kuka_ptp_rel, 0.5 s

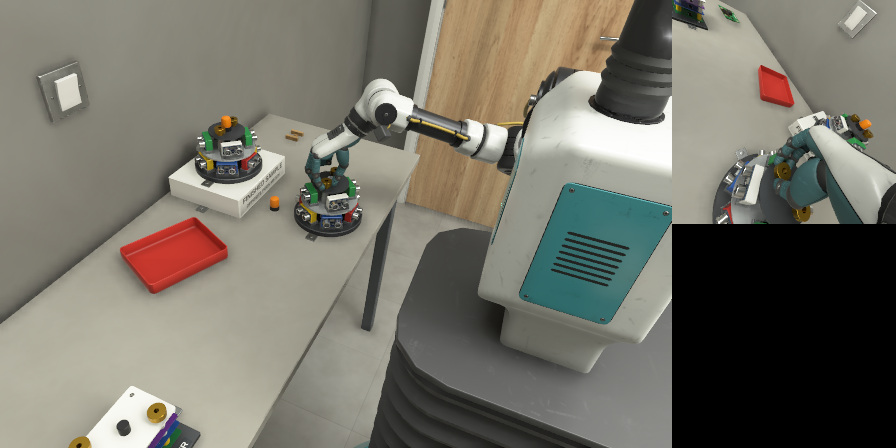R joints 0 51 116 61 -69 -12, 432 -346 117, 0 1 -100, 85 53 0, 14, tips 12 32 124, 25 60 125, 4 62 125, -10 40 62, -21 39 55. Torso joints 378. Base. Camera 107 518 737, 25 -74 -63, -92 -38 7

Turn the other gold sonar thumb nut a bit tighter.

PTP_REL {A1 -1.78, A2 -5.52, A3 3.78, A4 -16.62, A5 -2.65, A6 18.37}
GRIP(0.1)
SET_thumb({thumb_x 1.1, thumb_y 4.0, thumb_z -4.0})
SET_index({index_x -0.5, index_y -1.6, index_z -1.1})
SET_middle({middle_x 0.4, middle_y -1.2, middle_z -1.0})
SET_ring({ring_x 0.1, ring_y 0.8, ring_z -3.1})
SET_little({little_x -0.9, little_y 1.1, little_z -2.8})
